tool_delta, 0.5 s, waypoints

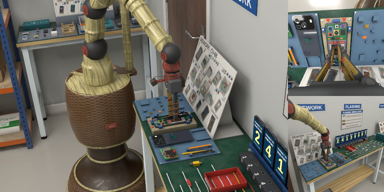R 69 926 1532, 2 100 0, -21 1 98, 12. Base. Camera 1782, -3 48 88, 100 7 0

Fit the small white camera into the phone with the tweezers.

R499500506499502500508 B500500500
